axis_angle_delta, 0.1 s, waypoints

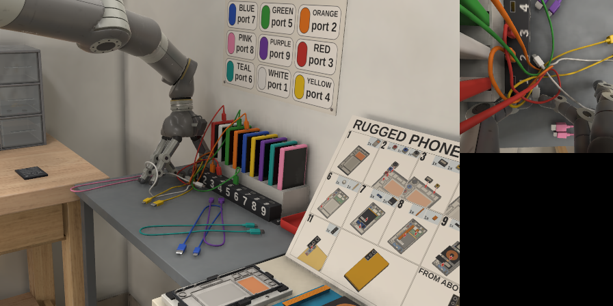R 767 6 11, -11 -20 -97, -93 37 3, 8, tips 0 -18 158, 30 111 167, 0 13 160, -30 113 166. Base. Camera -263 -810 473, 80 53 -29, 56 -83 4

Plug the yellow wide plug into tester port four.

position: 0.2 0.4 0.0; rotation: -0.68 -0.73 -0.07 0.5; gripper: 0.0; thumb: 0.0 0.8 -0.4; index: 0.0 -0.8 0.5; middle: 0.0 -1.1 -0.6; ring: 0.0 -0.4 0.3
base: 0.0 0.0 0.0
